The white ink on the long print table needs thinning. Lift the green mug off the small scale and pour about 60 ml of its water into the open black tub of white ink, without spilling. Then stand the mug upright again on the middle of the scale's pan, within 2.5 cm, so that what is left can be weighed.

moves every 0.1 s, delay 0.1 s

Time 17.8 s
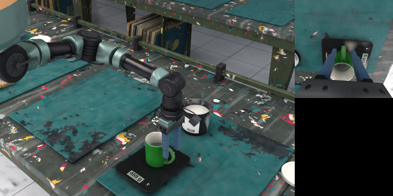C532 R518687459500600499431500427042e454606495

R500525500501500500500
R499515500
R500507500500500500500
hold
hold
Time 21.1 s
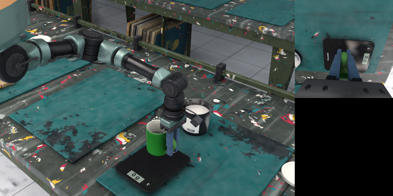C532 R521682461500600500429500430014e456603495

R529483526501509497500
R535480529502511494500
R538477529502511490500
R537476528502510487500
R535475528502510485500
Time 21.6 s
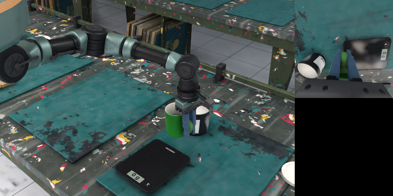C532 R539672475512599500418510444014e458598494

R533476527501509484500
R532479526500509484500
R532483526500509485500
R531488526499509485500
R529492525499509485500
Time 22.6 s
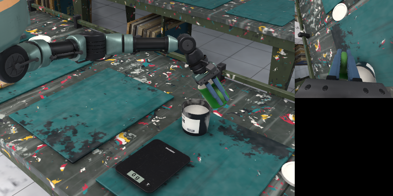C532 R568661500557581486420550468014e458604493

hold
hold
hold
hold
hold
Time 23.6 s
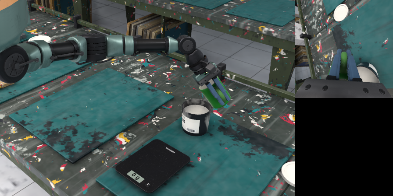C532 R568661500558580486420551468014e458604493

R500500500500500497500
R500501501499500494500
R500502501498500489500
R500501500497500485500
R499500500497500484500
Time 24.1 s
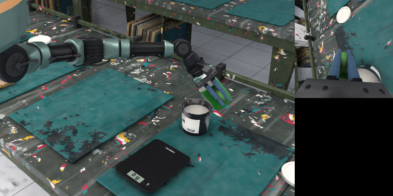C532 R569663500567572483427560466014e450611496

R499498500497500484500
R498497501497500484500
R497496501497500486500
R497496501498500489500
R498497501499500492500
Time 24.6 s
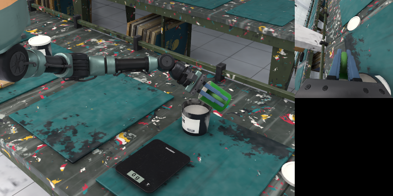C532 R568662500585549479447576462014e440625495

R498498501499499494500
R499498501499499496500
R499498500500500497500
R499498500
R499499500500500499500
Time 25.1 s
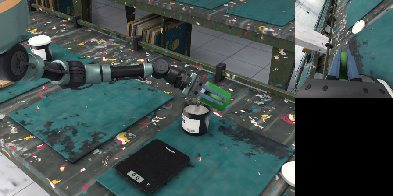C532 R567661501589540479454579460014e438628493

hold
hold
R500499500
hold
R500498500501500501500
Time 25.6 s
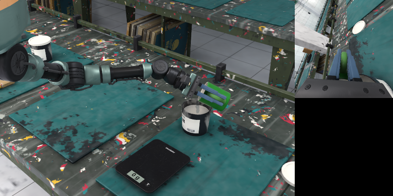C532 R567661501589540478455579459014e438629493

R500497500502500503500
R501496499503500506500
R503496499503501509500
R503496499504501513500
R502496499505500516500
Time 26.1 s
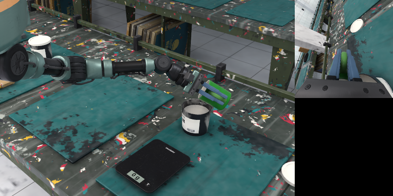C532 R568660501584550479446575462014e442620496

R500497499505499517500
R498498497505499517500
R494498493505498517500
R490499489504497517500
R485501486504496517500
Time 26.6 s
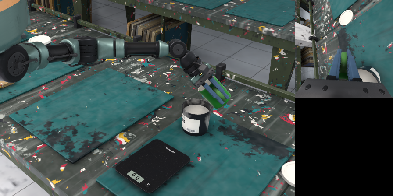C532 R567659498563576486425556465014e452604497

R480503483504495517500e508486498
R477506481503493516500e507490498
R475508479503493516500e508489497
R473512479502493517500
R472515479502493517500
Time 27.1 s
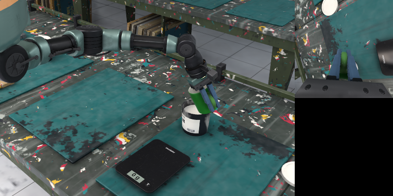C532 R555663488537593497415532458014e457598495

R470519479501492517500
R469521478501492516500
R466524476500491515500
R463525473499490514500
R462524470499489510500
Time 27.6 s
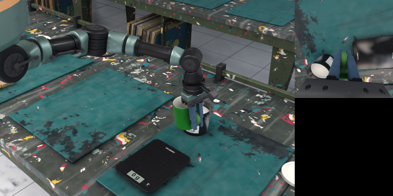C532 R538675476508600501418507444014e460600493

R464522469500489506500
R468520471500490503500
R474519476500492501500
R482517483500494501500
R489516489500496501500
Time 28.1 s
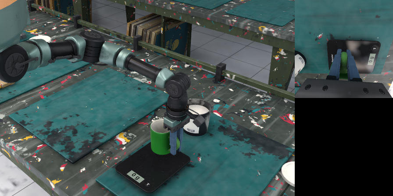C532 R520687461501600500429501430014e455606495

R494513495
R497511498
R500508500
R501505500501500501500
R500503500
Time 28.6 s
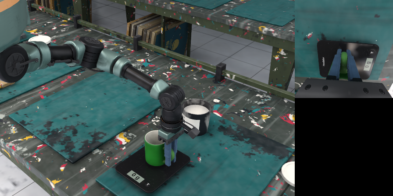C532 R518694459500600500431500428014e455609494

R499502500
hold
R500499501
hold
hold
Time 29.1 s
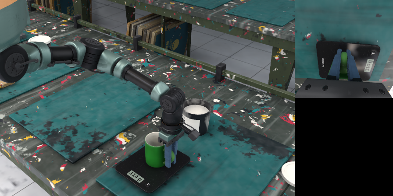C532 R518695459500600500431500428014e455610493

R500500500500500500528
hold
hold
hold
hold
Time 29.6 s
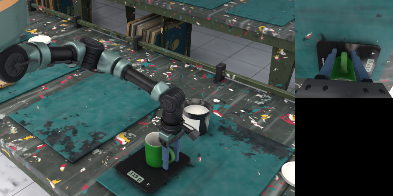C532 R518695459500600500431500428042e455610493

R499497500
R500492500499500500500
R500484500498500499500
R500475500498500498500
R500467500498500497500
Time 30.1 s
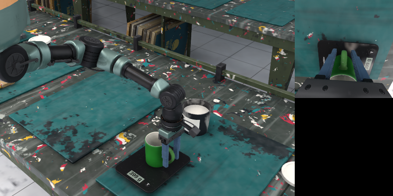C532 R518690459501600498431500428042e453607496

R500463500498500497500
R500464500498500498500
R499469501498500499500
R498478502498500499500
R498486502
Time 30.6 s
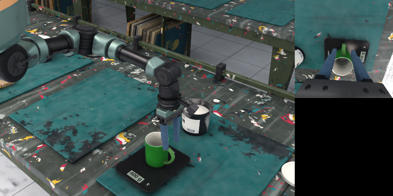C532 R518671459506600495431500428042e449599500

R499493501e496502502
Re499503500
R500500500500500500500
hold
hold
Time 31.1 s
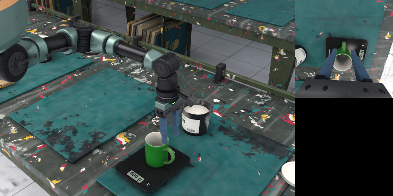C532 R518669459506600494431500428042e448599501

hold
hold
hold
hold
hold
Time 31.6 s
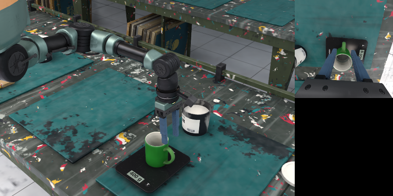C532 R518669459506600494431500428042e448599501

hold
hold
hold
hold
hold
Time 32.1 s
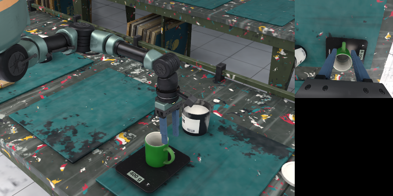C532 R518669459506600494431500428042e448599501

hold
hold
hold
hold
hold
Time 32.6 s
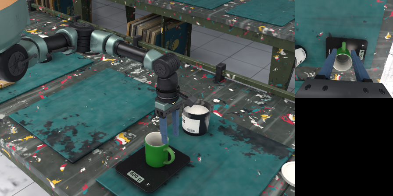C532 R518669459506600494431500428042e448599501

done
